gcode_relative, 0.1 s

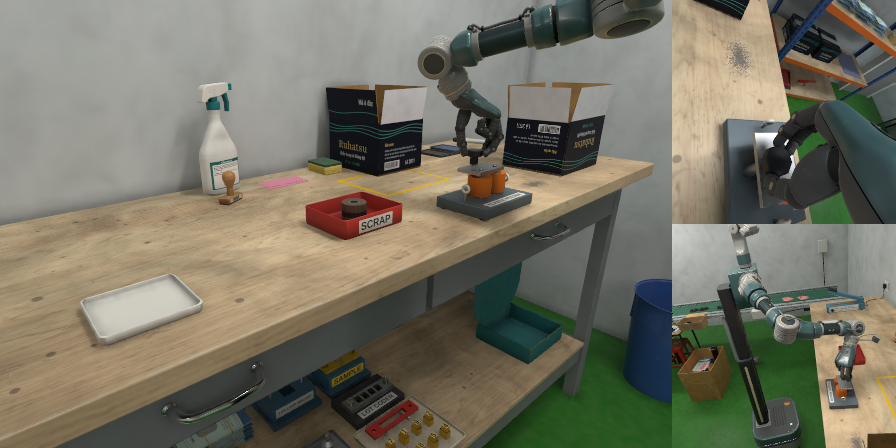R 431 -516 124, 0 1 -100, -71 -71 0, 30, tips 16 24 124, 25 69 125, 7 68 125, -11 43 56, -22 42 51. Base. Camera 47 443 317, 60 -72 -35, -77 -63 -2

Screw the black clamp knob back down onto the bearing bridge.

G91 G1 X-0.5 Y0.0 Z-0.2 A-0.3 B0.1 C9.8 S31.9
M100 (thumb) -0.1 -1.4 0.1
M100 (index) 0.4 1.7 -0.2
M100 (middle) 0.0 1.3 -0.1
